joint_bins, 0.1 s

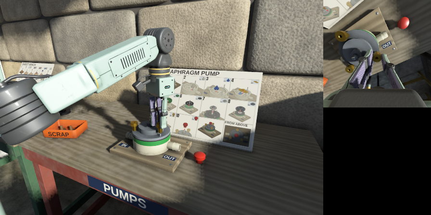R joints 108 105 -71 93 -73 108 -163, 480 -432 135, 0 0 -100, -45 -89 0, 22. Torso joints 560. Base. Camera 7 -710 372, 82 47 -33, 49 -87 -1

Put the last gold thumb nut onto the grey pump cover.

128 128 128 128 128 128 126 35 128 128 128 128
